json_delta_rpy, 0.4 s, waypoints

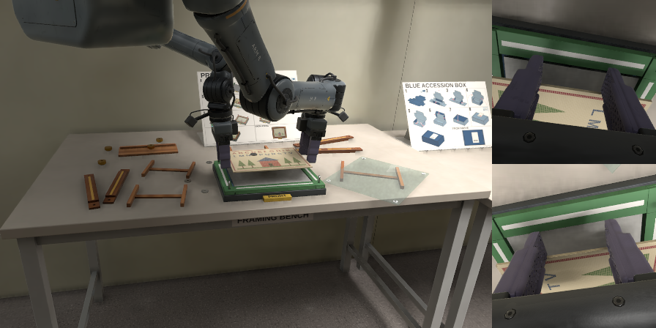R 574 -133 83, -7 5 -100, -59 -81 0, 60. L 364 21 80, 6 -4 -100, 59 81 0, 60. Base. Camera -379 -725 485, 70 62 -37, 67 -74 3

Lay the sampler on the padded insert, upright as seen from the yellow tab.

{"right": {"position": {"x": -0.7, "y": 5.3, "z": -34.9}, "rotation": {"roll": 0.6, "pitch": 1.0, "yaw": 0.6}}, "left": {"position": {"x": 7.3, "y": -3.0, "z": -29.3}, "rotation": {"roll": -0.4, "pitch": -0.3, "yaw": 0.5}}, "base": {"forward": 0.1, "left": 0.1, "turn_left": 0.0}}
